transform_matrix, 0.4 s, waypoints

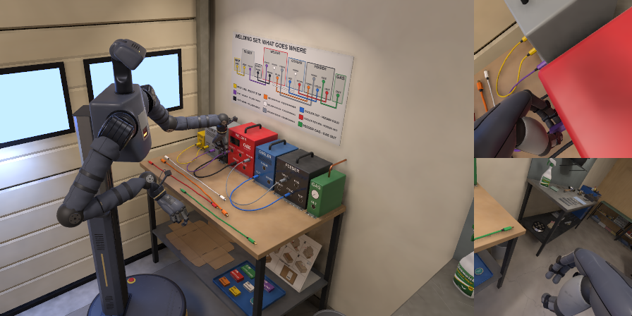R 289 -201 985, 16 10 -98, 86 -50 9, 23, tips 15 28 124, 24 66 126, 6 66 125, -10 41 66, -22 39 60. L 454 590 941, 35 -25 -90, 58 -70 42, 10, tips 14 -35 125, 24 -60 126, 6 -60 126, -10 -43 56, -22 -42 50. Base. Camera 505 -1532 1938, 1 90 -44, 100 0 3
right matrix: 0.483 0.861 0.158 0.289 0.859 -0.501 0.104 -0.201 0.169 0.086 -0.982 0.985; gripper: 0.023; thumb: 0.015 0.028 0.124; index: 0.024 0.066 0.126; middle: 0.006 0.066 0.125; ring: -0.010 0.041 0.066; little: -0.022 0.039 0.060
left matrix: 0.739 0.578 0.347 0.454 0.667 -0.702 -0.251 0.590 0.098 0.417 -0.904 0.941; gripper: 0.010; thumb: 0.014 -0.035 0.125; index: 0.024 -0.060 0.126; middle: 0.006 -0.060 0.126; ring: -0.010 -0.043 0.056; little: -0.022 -0.042 0.050
base: 0.000 0.000 0.000

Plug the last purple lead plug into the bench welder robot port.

right matrix: 0.483 0.861 0.158 0.289 0.859 -0.501 0.105 -0.201 0.169 0.085 -0.982 0.985; index: 0.024 0.065 0.126; middle: 0.007 0.066 0.125; ring: -0.010 0.041 0.065; little: -0.021 0.039 0.060
left matrix: 0.738 0.578 0.348 0.465 0.668 -0.702 -0.249 0.600 0.100 0.416 -0.904 0.941; gripper: 0.000; thumb: 0.017 -0.056 0.117; index: 0.022 -0.049 0.122; middle: 0.005 -0.049 0.121; little: -0.021 -0.041 0.051
